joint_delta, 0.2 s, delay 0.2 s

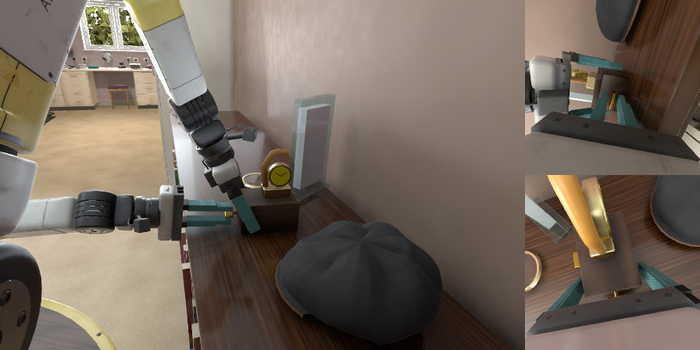R joints -13 33 -19 114 -44 33 106, 586 -282 33, 13 -40 -91, -95 -31 0, 110. L joints 42 111 75 120 18 -22 136, 569 -232 33, 40 -91 -14, -5 13 -99, 22. Camera -6 -387 384, 91 12 -39, 14 -99 3

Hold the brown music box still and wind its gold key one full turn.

R489474507500513531490500 L522490494523505497498500
